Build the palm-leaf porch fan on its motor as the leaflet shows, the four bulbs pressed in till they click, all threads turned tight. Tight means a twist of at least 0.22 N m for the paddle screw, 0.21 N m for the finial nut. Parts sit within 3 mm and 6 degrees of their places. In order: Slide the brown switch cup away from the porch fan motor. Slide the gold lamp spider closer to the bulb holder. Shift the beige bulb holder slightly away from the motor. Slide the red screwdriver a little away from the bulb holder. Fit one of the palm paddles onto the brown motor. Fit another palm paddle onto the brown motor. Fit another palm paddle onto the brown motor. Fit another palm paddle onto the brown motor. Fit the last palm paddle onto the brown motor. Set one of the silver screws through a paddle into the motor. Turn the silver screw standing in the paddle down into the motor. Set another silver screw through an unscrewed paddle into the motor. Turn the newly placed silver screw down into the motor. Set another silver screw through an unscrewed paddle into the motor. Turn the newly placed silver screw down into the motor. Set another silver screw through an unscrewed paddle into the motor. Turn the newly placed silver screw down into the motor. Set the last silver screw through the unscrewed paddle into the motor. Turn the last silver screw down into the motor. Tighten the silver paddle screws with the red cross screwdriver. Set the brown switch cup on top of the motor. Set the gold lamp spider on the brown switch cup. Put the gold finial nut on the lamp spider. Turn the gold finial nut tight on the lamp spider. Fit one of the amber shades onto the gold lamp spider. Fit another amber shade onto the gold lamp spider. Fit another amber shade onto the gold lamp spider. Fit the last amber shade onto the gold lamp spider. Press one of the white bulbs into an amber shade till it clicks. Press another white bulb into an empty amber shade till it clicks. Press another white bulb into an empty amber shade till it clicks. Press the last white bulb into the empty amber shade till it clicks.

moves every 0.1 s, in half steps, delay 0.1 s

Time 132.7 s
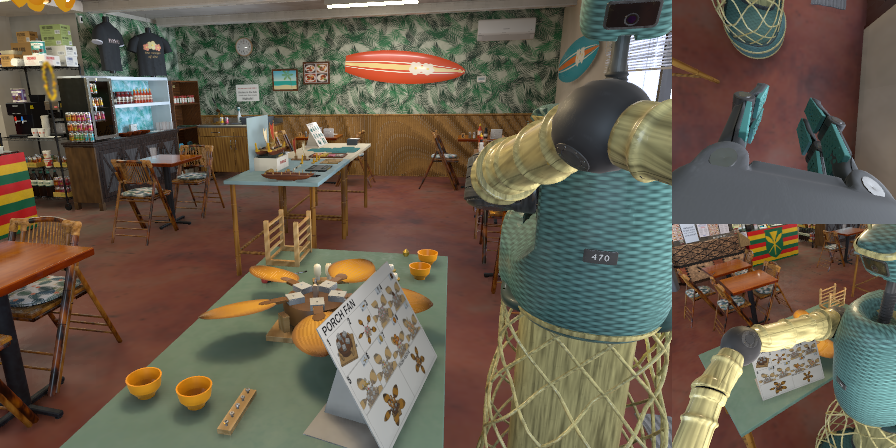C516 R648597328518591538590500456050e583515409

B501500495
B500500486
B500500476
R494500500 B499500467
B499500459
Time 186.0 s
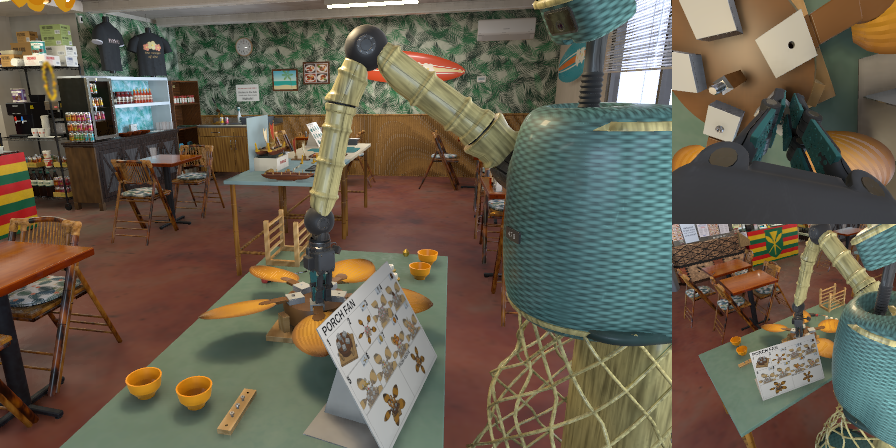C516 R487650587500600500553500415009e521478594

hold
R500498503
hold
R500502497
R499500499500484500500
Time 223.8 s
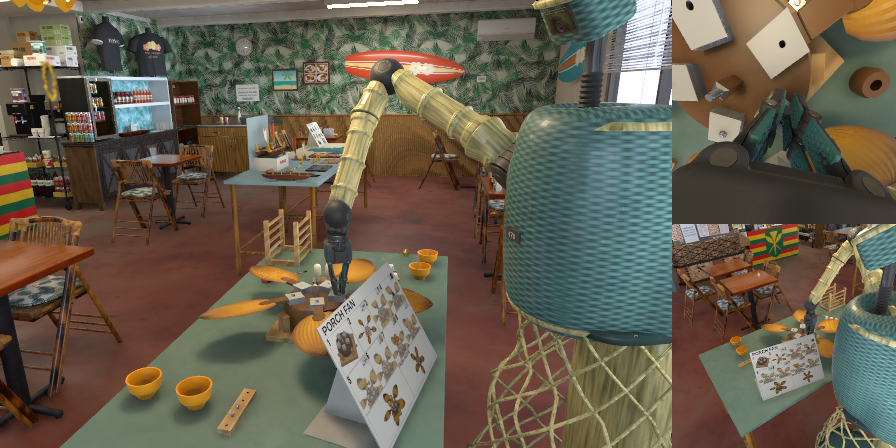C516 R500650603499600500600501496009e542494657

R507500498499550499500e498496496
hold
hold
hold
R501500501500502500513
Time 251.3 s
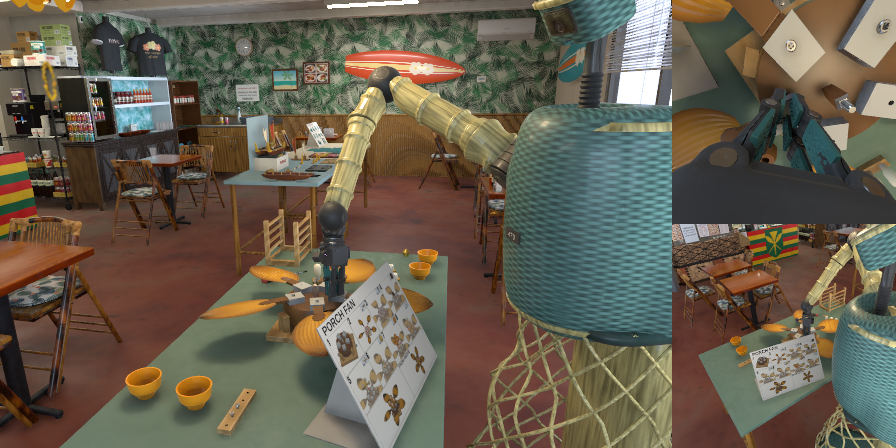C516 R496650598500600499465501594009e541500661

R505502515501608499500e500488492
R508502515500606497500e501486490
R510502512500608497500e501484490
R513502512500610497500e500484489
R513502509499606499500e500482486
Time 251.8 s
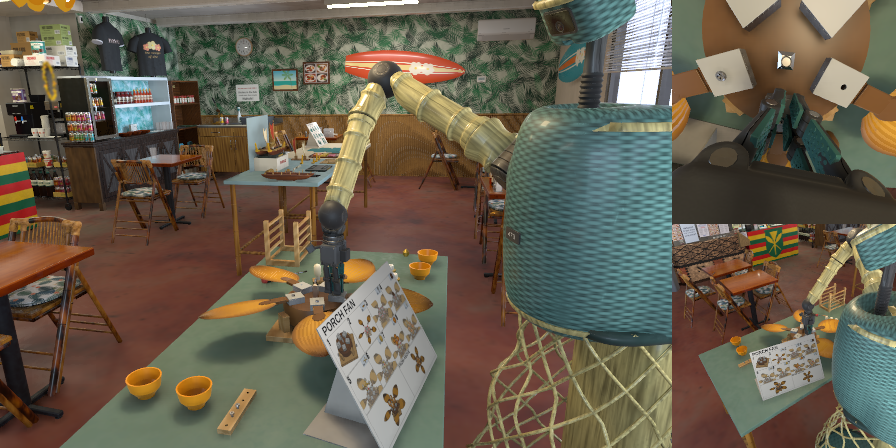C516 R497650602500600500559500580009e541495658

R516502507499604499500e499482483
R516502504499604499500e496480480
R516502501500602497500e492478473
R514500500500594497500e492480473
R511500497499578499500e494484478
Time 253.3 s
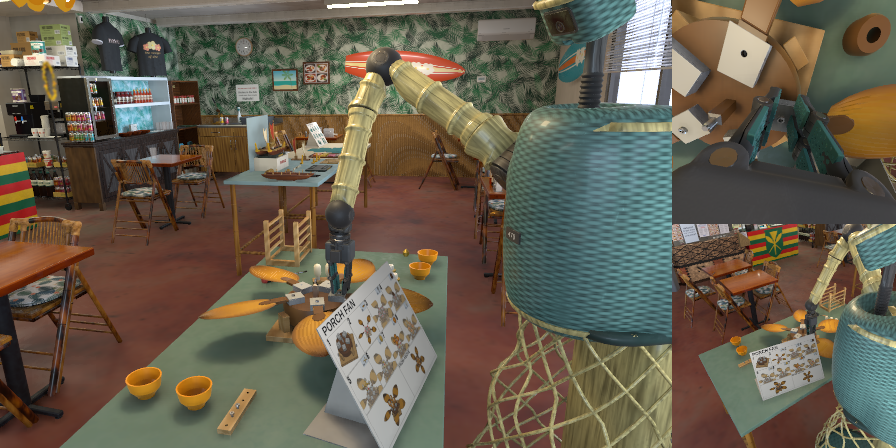C516 R501650603499600500594501467021e539488649

R500478497
R494456489
R477448460e510478490
R459456429501498499504e485488469
R446476408e457500446
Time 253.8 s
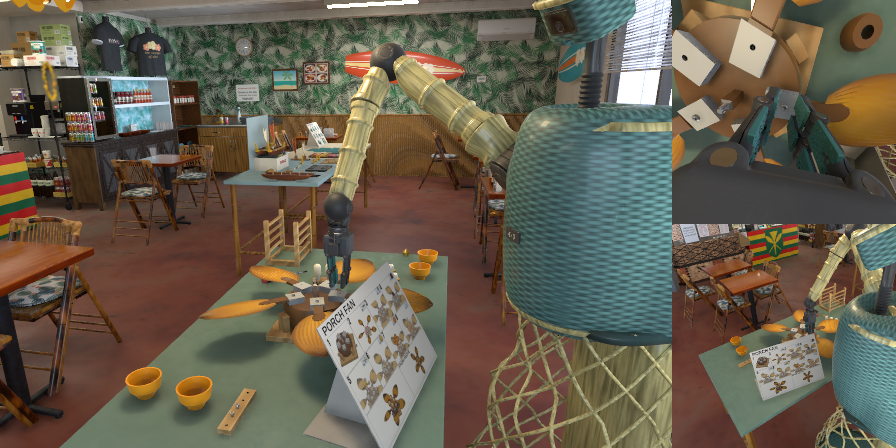C516 R498641597499600500594501467022e540483646

R440494400500500500500e442510433
R438504396e437516424
R438508396e438524423
R438512396e441528423
R440514395e444530423
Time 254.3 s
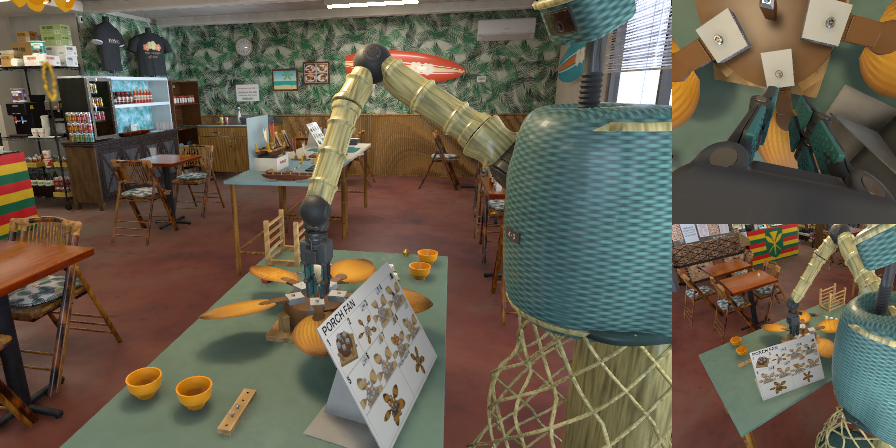C516 R482640570500600500594500467026e524488625

R440514395e448532424
R438512396e452536425
R436512396e455538422
R436514396e458540422
R438516396e461546422
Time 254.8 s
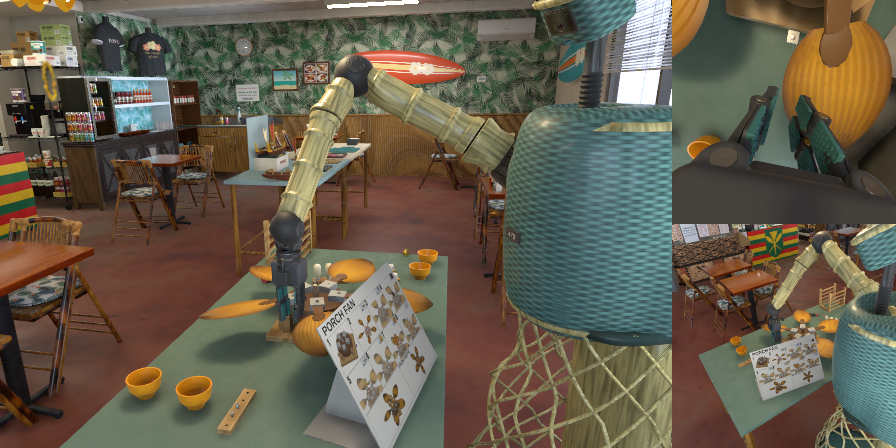C516 R465644541500600500594500467026e510498603

R440520397e466538405
R440526400e476522371
R438534399e483520345
R442548404e490530343
R448562415e490552365
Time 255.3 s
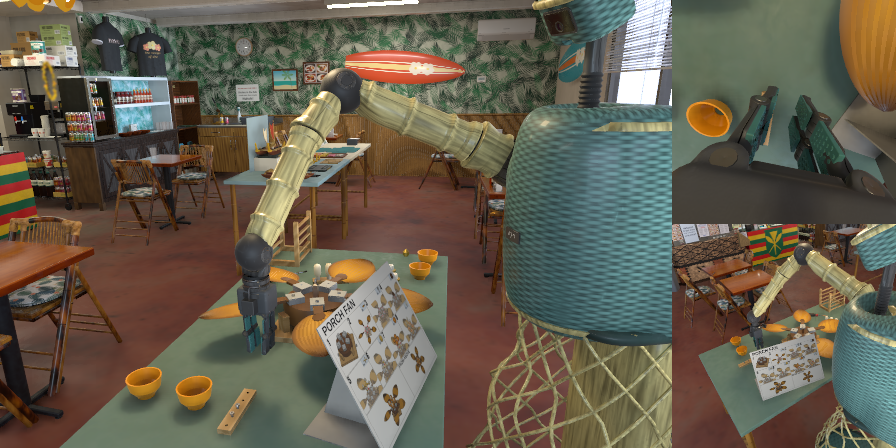C516 R448651513501600500594499467026e504507569

R460574438
R473580461
R487564485
R496542499
R499518504
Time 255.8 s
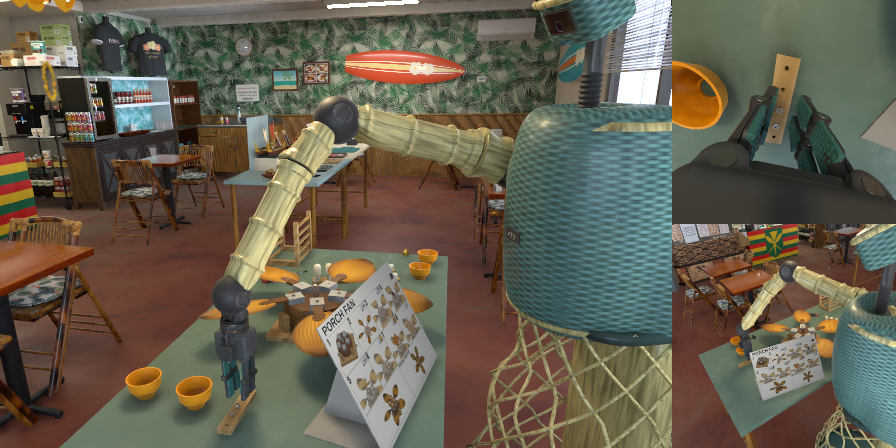C516 R441669500501600500594499467026e501523554

hold
R499500501
hold
R500500503
hold
R500500503
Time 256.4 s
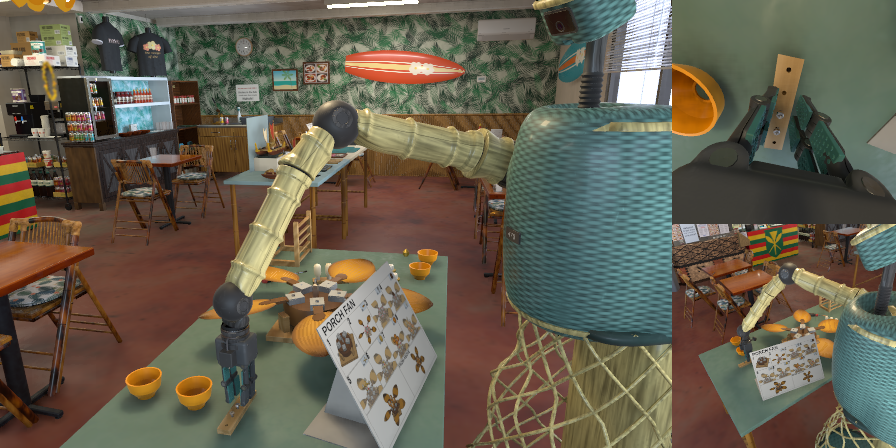C516 R441671501500600500594500467026e501524554

R502500504
hold
hold
R501502499
R500508497
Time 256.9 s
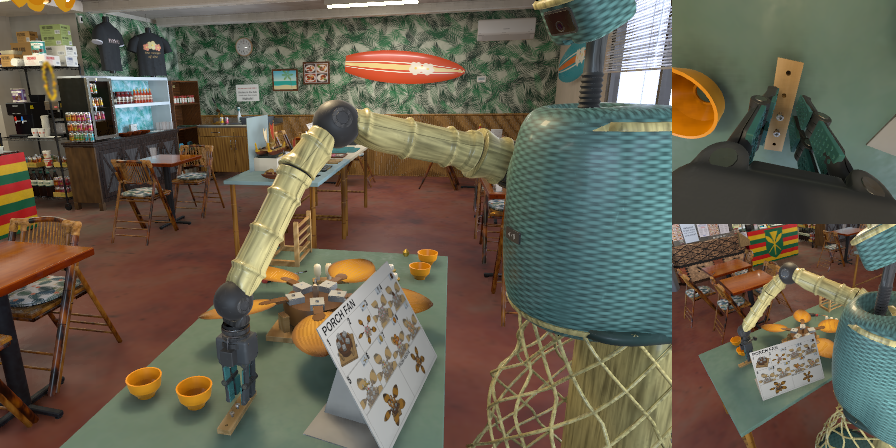C516 R441671502500600500594500467026e501524554

R497512497501502499500
R499514499
R499512499500500500500e496514504
R500506500
R500502500
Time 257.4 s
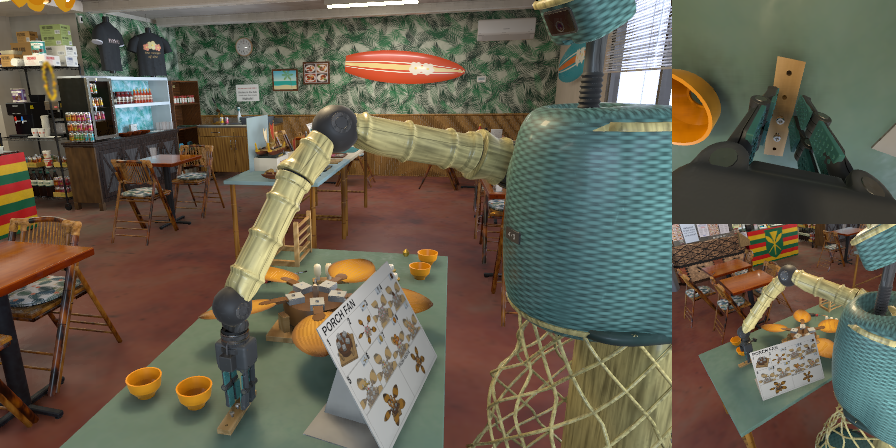C516 R440674501500600500594500467026e500527554

hold
R501500499500500500474
hold
hold
hold
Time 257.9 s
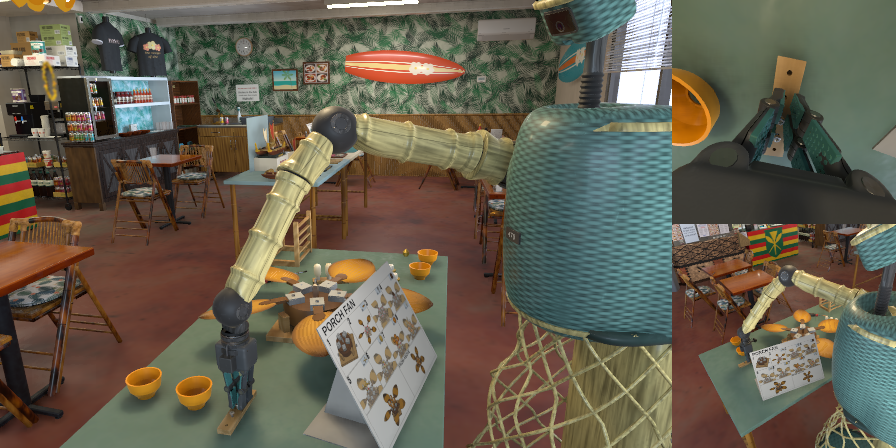C516 R440674501500600500594500467009e500527554

hold
hold
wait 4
R500482500
R501462501500496500500
R508444515500478500500
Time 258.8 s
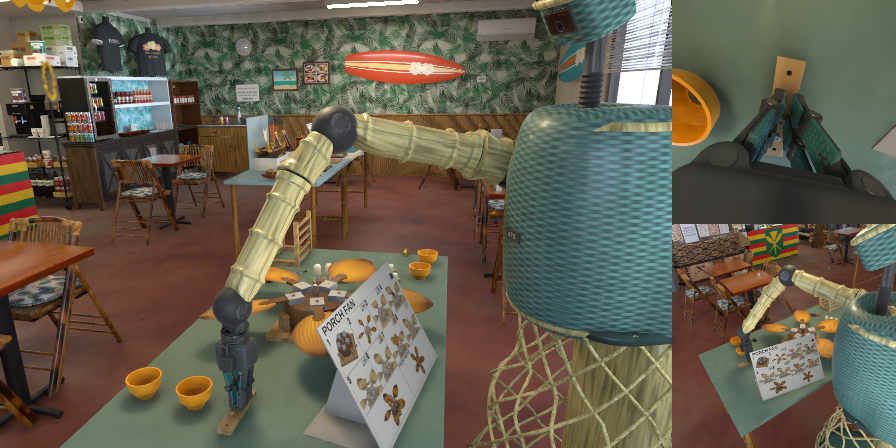C516 R440672501500600500594500467009e500524554

R515438533500458500500
R523440554500434500500e504450583
R532446571500416500500e505454609
R540452586500408497500e510458619
R546456595500404497500e516462624
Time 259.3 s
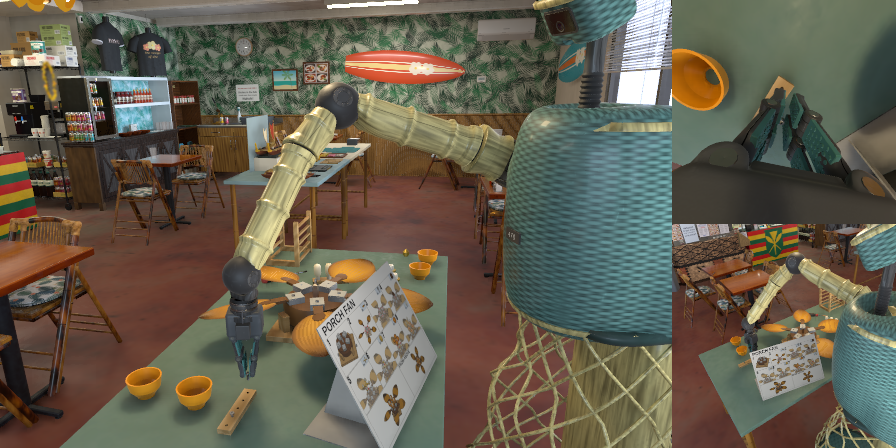C516 R447656515499600500597501523009e503509577

R546464595501406499500e518472624
R544470590501408499500e521482621
R543472589501406499500e525488619
R541474588501404499500e531492619
R540472586500404500500e535498618
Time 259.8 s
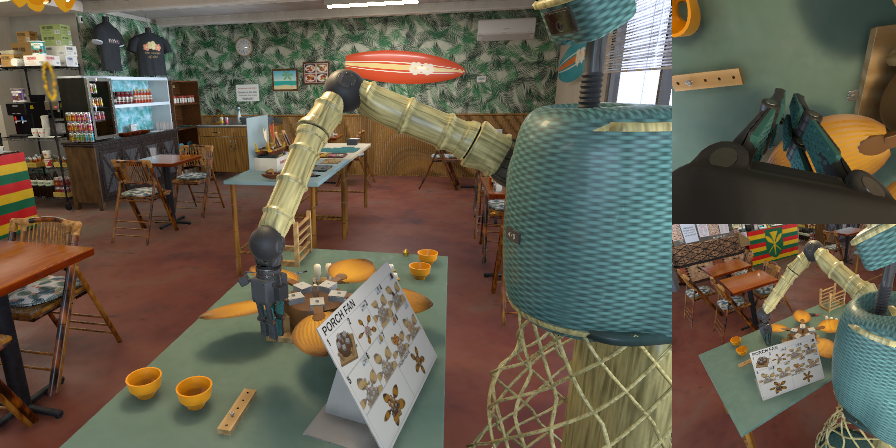C516 R459647540499600500543500590009e509504610

R541474588500404500500e541500617
R540474586501404499500e545502613
R540474584501404499500e549506606
R538472582501404499500e556506604
R540472584501406499500e560510603
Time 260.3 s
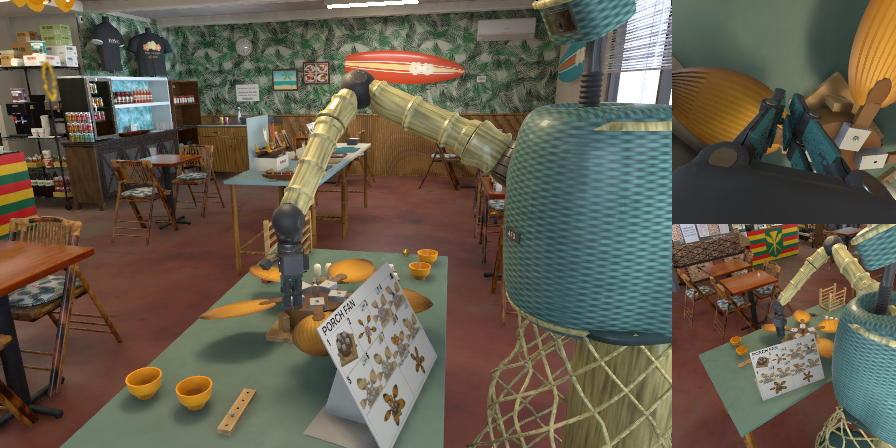C516 R469640563499600500455500589009e523504641

R540472586501406499500e566512600
R540474586500406500500e573514598
R543474589500406500500e580518599
R546474595503408500500e587522597
R544480593503410500500e588528590
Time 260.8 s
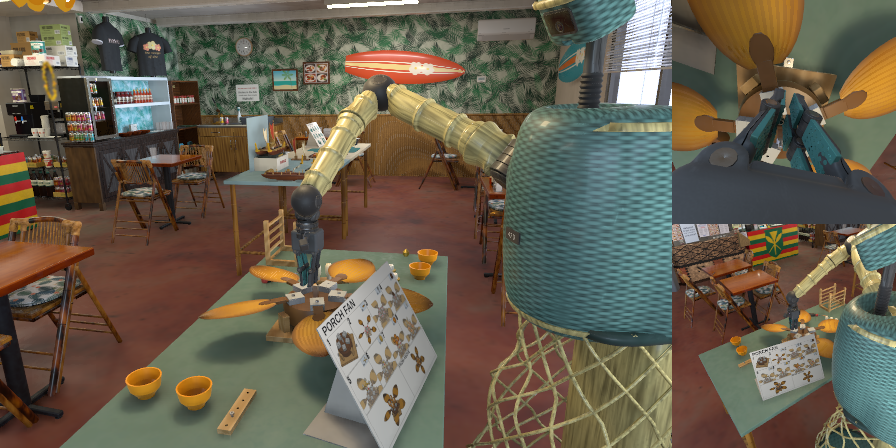C516 R481633587500600499402500520009e544509670

R538488585501410499500e585536582
R534496575501410499500e574538567
R531502567503410500500e569540558
R529510557503408500500e560542550
R526520551500406500500e550546541
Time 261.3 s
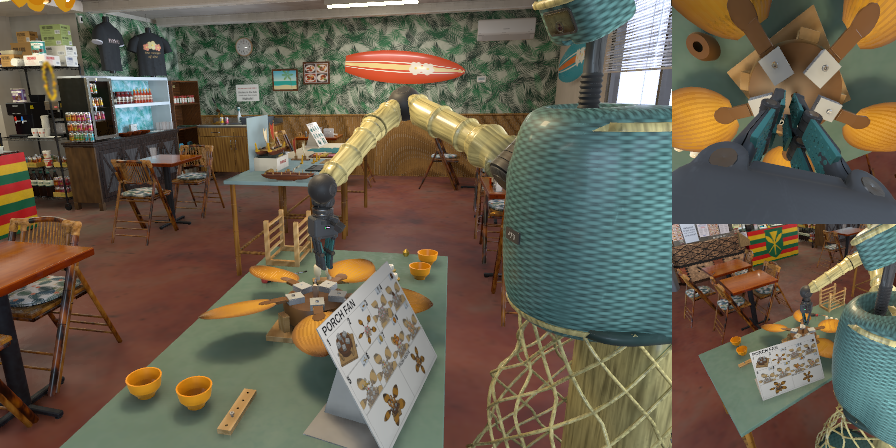C516 R491631609500600499421499439009e565521689

R521538545500414500500e535542530
R515558536501428501500e518532516
R509558519503454500500e496522504
R504544507501480499500e489510498
R501524501500496500500
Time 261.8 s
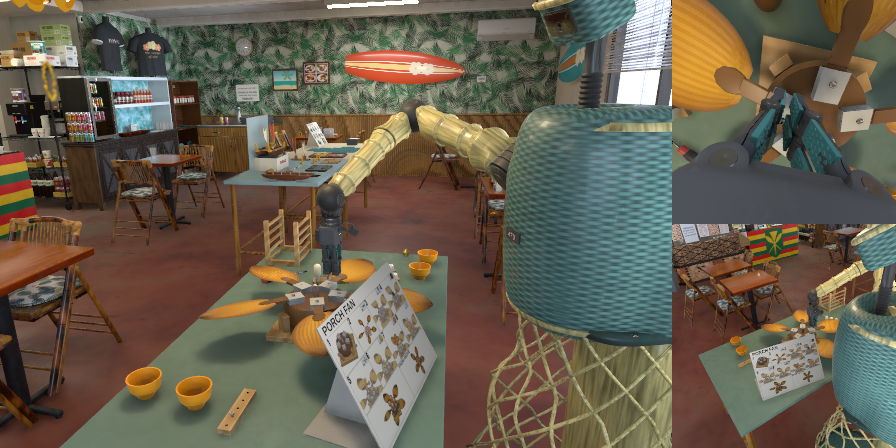C516 R495643618501600500471500404009e569528693

R501508499
hold
R500498497
hold
hold
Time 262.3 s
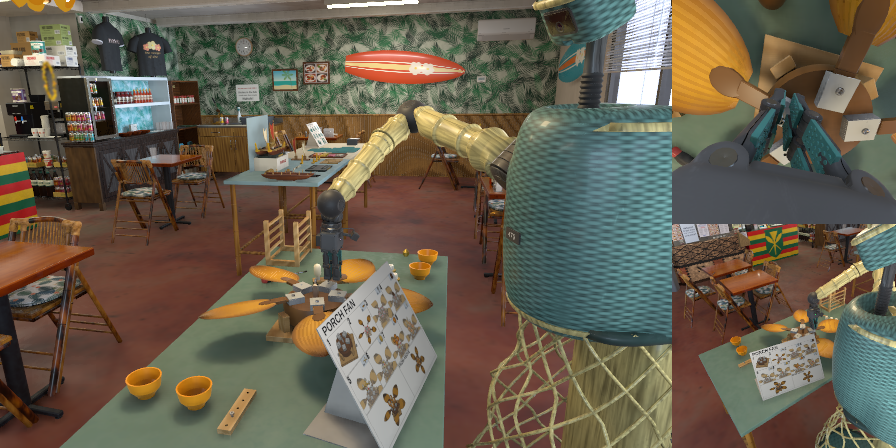C516 R495645618500600500472500404009e568528692

hold
R500498497
hold
hold
hold
R503506500
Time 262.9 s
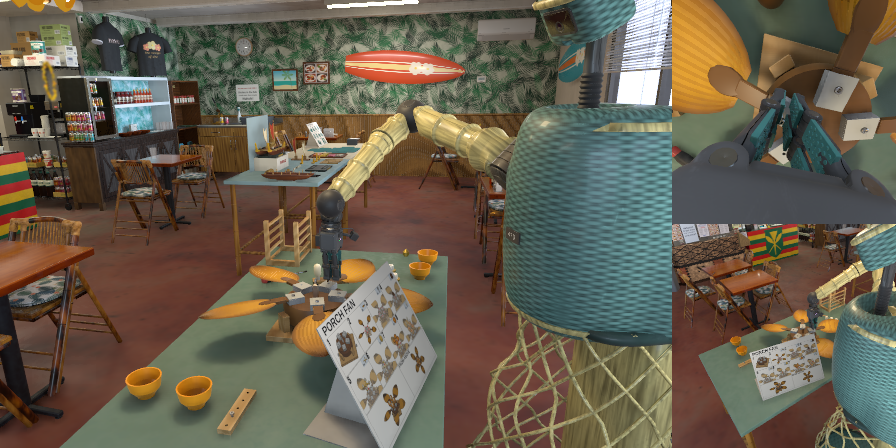C516 R495645618500600500472500404009e568528692

R504512501
R503516503
R501516501
R501514499
R501512499
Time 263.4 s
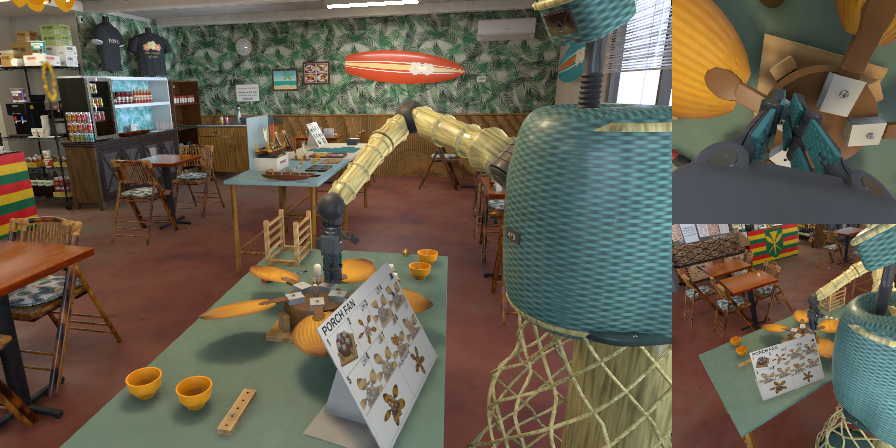C516 R496649618500600500472500404009e566529692

hold
hold
R501502499500500500510
R501502499500500500509
hold
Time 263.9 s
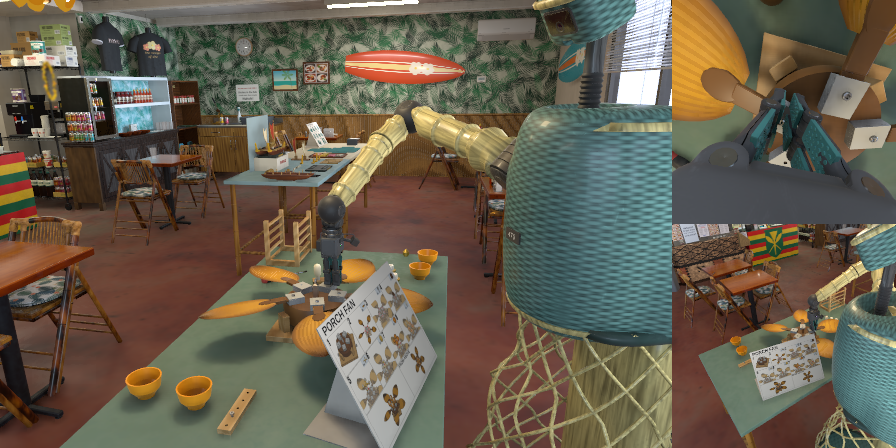C516 R496650618500600500472500404016e566529691

R500502500500500500480
hold
hold
hold
R500500500500504500500
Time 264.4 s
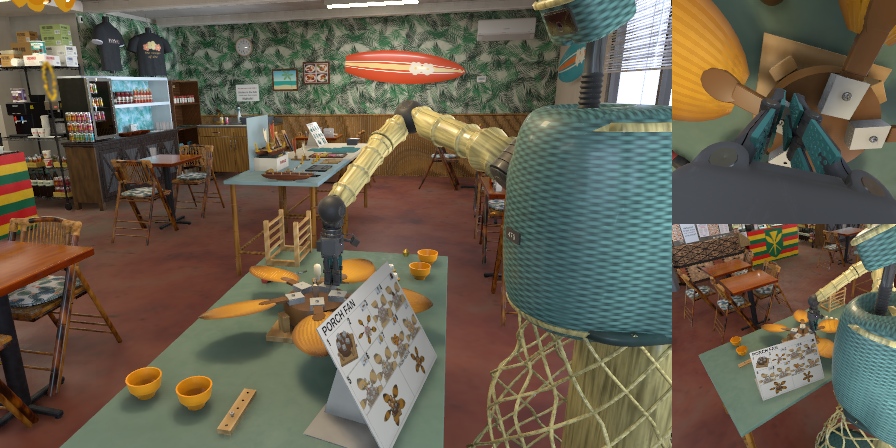C516 R496650618500600500472500404009e566529691

R500500497500524500500e499504501
R497500494500546500500
R494500492500572500500e491496495
R493500490500592500500e488500492
R491500492500600500500e490498493
